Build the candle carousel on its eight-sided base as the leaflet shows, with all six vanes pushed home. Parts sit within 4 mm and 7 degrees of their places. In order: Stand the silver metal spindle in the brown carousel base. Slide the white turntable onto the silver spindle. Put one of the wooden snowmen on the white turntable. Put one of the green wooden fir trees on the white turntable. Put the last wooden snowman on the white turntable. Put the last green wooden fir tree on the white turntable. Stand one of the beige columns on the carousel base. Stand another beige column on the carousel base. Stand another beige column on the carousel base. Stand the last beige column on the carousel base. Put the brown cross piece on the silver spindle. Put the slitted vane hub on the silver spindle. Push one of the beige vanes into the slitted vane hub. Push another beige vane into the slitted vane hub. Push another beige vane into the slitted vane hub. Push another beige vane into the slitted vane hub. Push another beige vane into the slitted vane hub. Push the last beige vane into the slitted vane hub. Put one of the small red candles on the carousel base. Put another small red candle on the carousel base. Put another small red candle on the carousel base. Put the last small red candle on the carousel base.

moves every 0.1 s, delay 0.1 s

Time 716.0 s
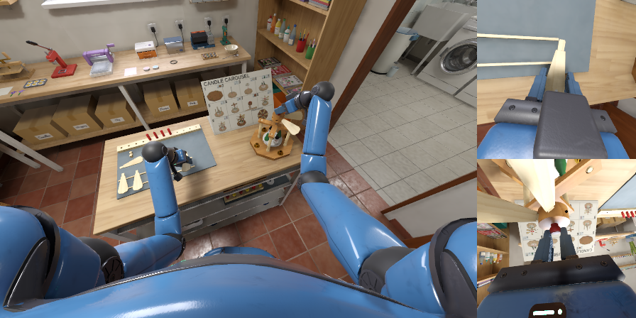C556 R546624404452573549428499431018e565623309 L443659353516589542595475519038e444653265

R499501500500490499500 L554488510500505493500
L554488510500505494500
R500500500500499500500 L554487510501505494500
L554487510501505494500
L553487511501505494500
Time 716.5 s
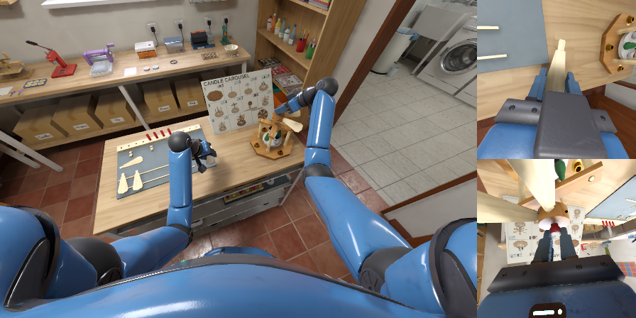C556 R546624404446573542438500421018e566620310 L472652358529586541593464510038e450650273

L553486511501505494500
L552485511501505494500
L552485511501505494500
L552485511501505494500
L552484512501505494500
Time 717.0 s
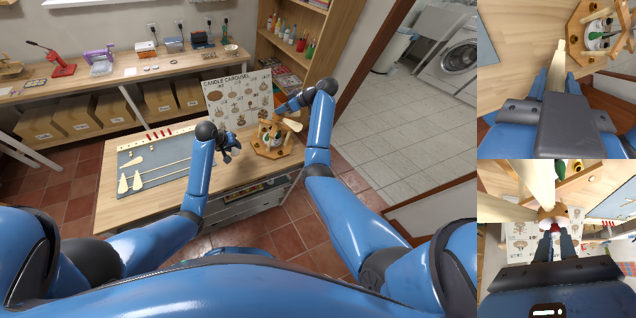C556 R546624404446573542438500422018e566620310 L502644364542582539589454501038e460645283

L552483512501505494500
L552483512501505494500
L551484512501505495500
L548485511501505495500
L544487510501504495500
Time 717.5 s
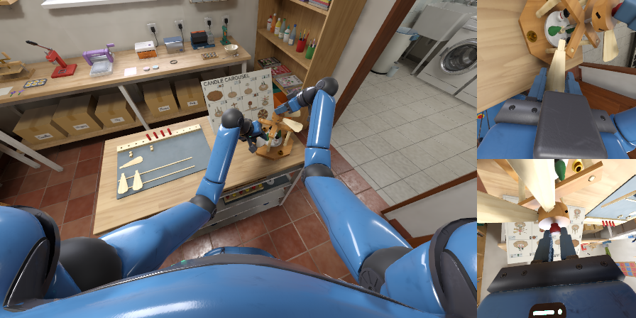C556 R546624404447573542438500422018e566620310 L530636371553577535584446492038e472636292

L533491508500503496500
L520495505500502498500
L509497502
L503498501501500499500
L501499501
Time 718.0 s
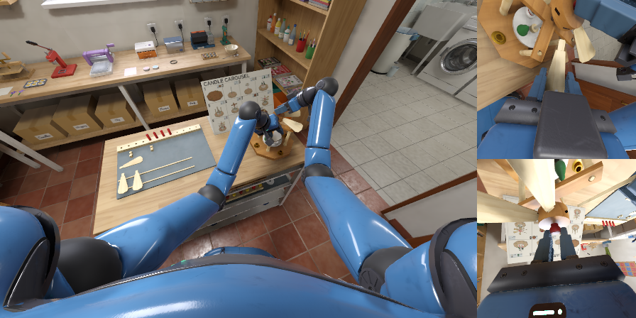C556 R546624404446573542438500422018e566620310 L543632374558574533581442488038e477631295

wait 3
L500500500
hold
hold
L500499505500501500500
L501499510
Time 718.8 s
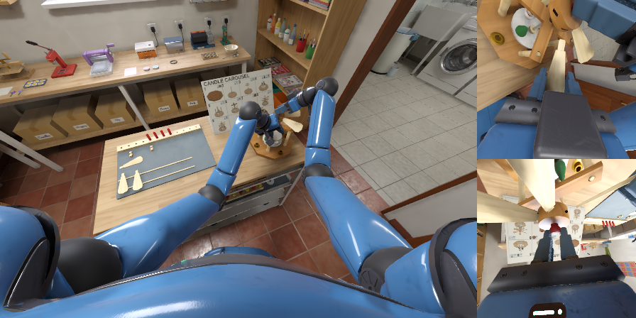C556 R546624404446573542438500422018e566620310 L544632375559574533580442487038e477631296

L501500510
L501500508
L501499507
L501500506
L501500504
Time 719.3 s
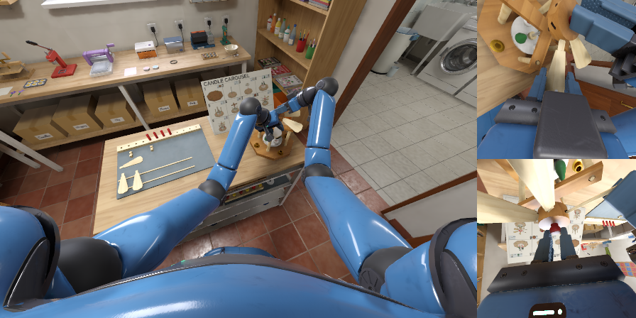C556 R546624404447573543438500422018e566620310 L544632379559574532580442487038e477628299

L501499503
hold
hold
L499499497
L498499491
R500501498499500500500 L498500488
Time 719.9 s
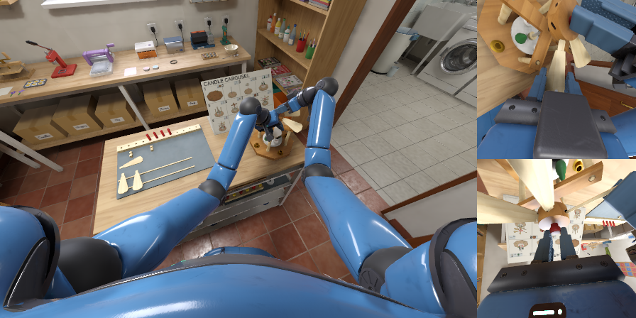C556 R546624404446573542438500422018e566620310 L544632378559574533580442487038e477629298

R500501499 L498500489
L499500493
hold
hold
L500500500
hold
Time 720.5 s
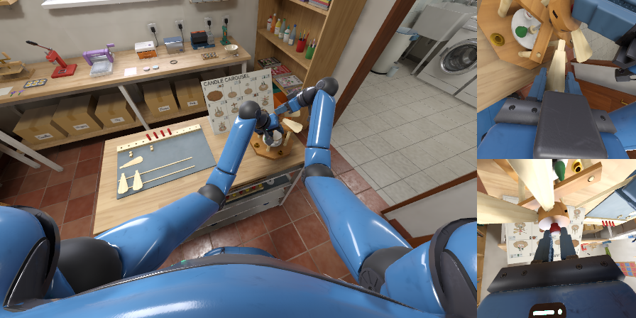C556 R546624404447573542438499422018e566620310 L543632375559574533580442487038e476631296

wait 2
L501502499502500501500
L503504500504499501500
L503503504503498501500
L503500509
L502499509
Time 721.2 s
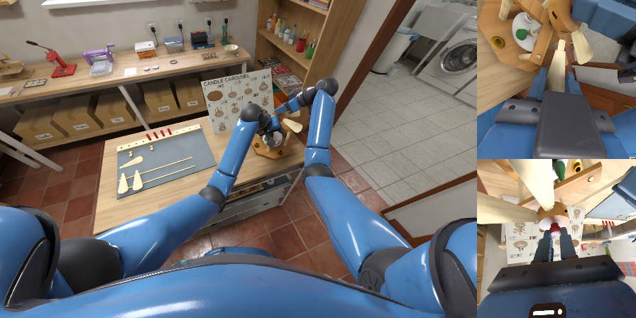C556 R546624404447573542438499422018e566620310 L544633376557574536581444486038e477631295

L501500508
L501500507
L501499506
L500499505
hold
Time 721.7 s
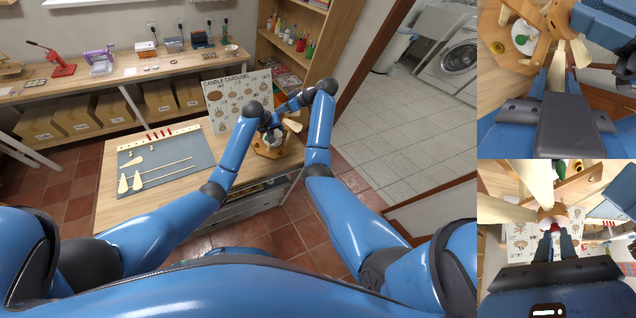C556 R546624404447573543438500422018e566620310 L545633379557574536581444486038e478629297

L500499503
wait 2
L499499497
L498499492
L498501489501500500500
L499501489
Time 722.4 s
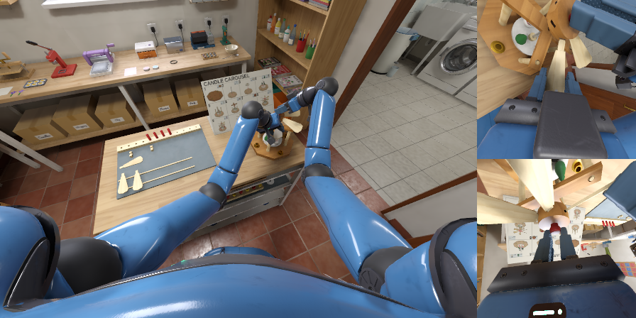C556 R546624404447573542438499422018e566620310 L544633377557573537581444486038e477631295

L500501493
L500500497
hold
hold
hold
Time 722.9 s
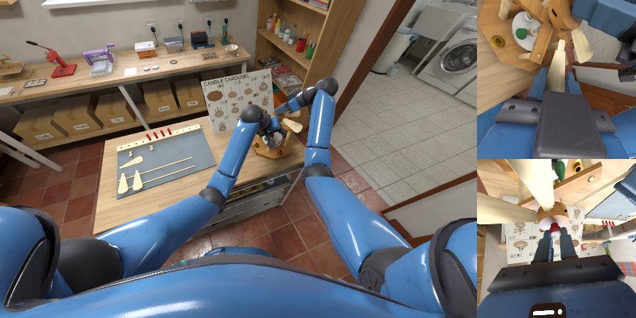C556 R546624404447573542438499422018e566620310 L544633374557573537581444486038e477633294

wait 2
L500499504500499500500
L501499508501499501500
L501499509
L501499508
L501499507
L501500506
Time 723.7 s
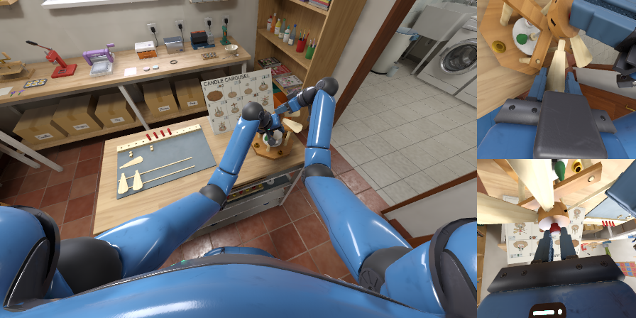C556 R546624404447573542438499422018e566620310 L545633378556574538582445486038e478630296

L500500504
L500500502
hold
hold
L500500503501500499500
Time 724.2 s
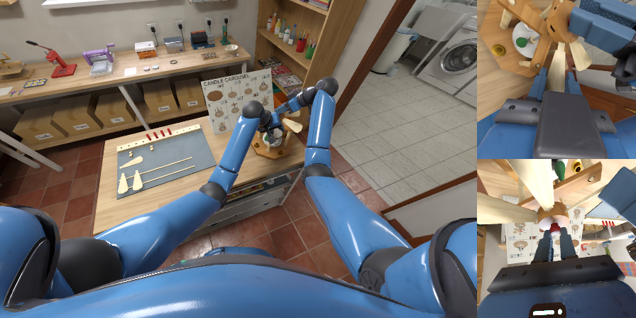C556 R546624404447573542438499422018e566620310 L545633380556574538582445486038e478630297

L500500505501500498500
L500500506
L501500506
L501500505
L500500504
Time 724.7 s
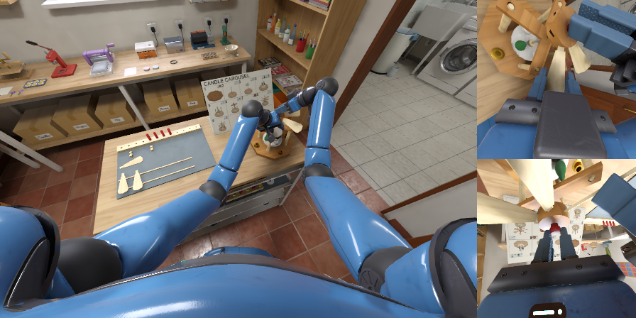C556 R546624404447573542438500422018e566620310 L545633382557572538581443486038e478629298

hold
L500500502
L500500502
hold
hold
R500501499499500500518 L500500501500500500510
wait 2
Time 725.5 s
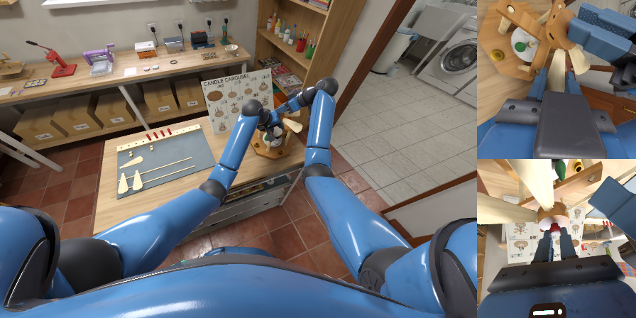C556 R546624404447573542437500422018e566620310 L545633383558572538581443485038e478628299

hold
hold
hold
hold
hold
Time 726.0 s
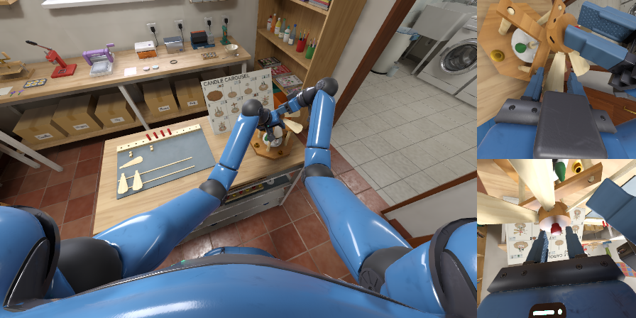C556 R546625403447574542438499422036e566620310 L545633383558572538581443486048e478628298

hold
R500499501500504500500 L493492496
R500499501500508500500 L486485493500499501500
R500500500501514501500 L478487490500497502500
R501499500501519501500 L470494488499496504500
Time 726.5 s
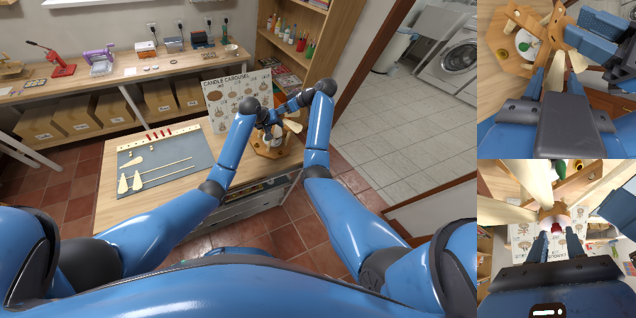C556 R546625404452573548428499430036e564623308 L539629380556573540582444487048e476630298

R502499499501522502500 L460502487499494506500
R502499500501524502500 L452509487499493508500
R502500500500525501500 L450513486499493508500
R502500500500525501500 L449515486499493507500
R502500500501525502500 L449516486498493507500
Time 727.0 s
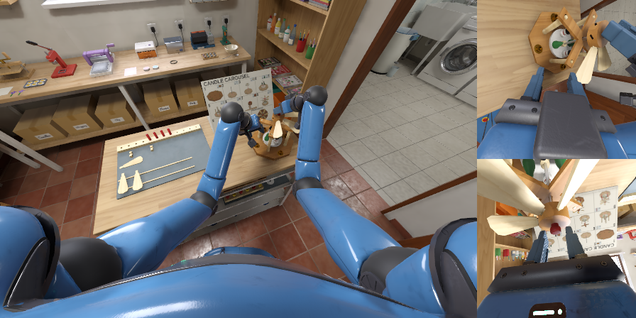C556 R547625404476572565405497469036e558631302 L514633373541580544589455499048e467638291

R503499500501524502500 L449517486498494507500
R503500499500523501500 L449517486499494507500
R502500499501521501500 L449517487499494507500
R501500499501515501500 L449516487498495507500
R501499499500510500500 L449516486498495506500
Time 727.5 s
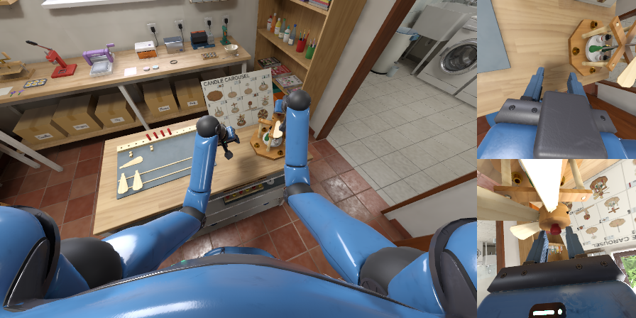C556 R549624404501570571401494508036e551633299 L487642365526585546594466510048e457646281

R501499500500505500500 L449516486498495506500
R500500500 L449515486499495506500
L449513486499495506500
L449512486498495506500
L449511487498495505500
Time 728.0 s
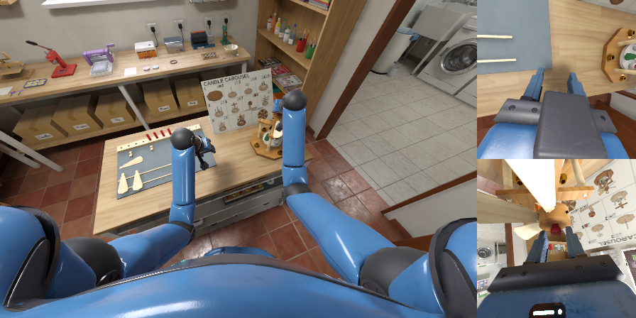C556 R549624404505570571401494512036e550633299 L458650357513588545595477519048e448651271

L449511487499495505500
L448511486499496505500
L448510486498496505500
L449509487498496505500
L449509487499496505500
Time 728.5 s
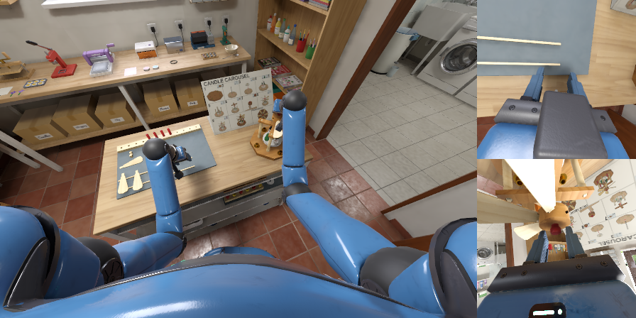C556 R549624404504570571401494512036e550633299 L430656350502590544595485527048e442653264

L448510487499496505500
L448510487499496505500
L449511487498496505500
L449511487498496504500
L449511487499496504500
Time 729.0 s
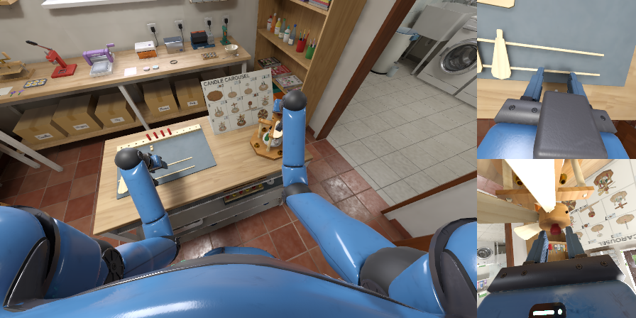C556 R549624404504570571401494512036e550633299 L402662342492591541594493534048e437654260

L450512487499496504500
L453512488499497504500
L457511489499497503500
L468508492499498503500
L480505495
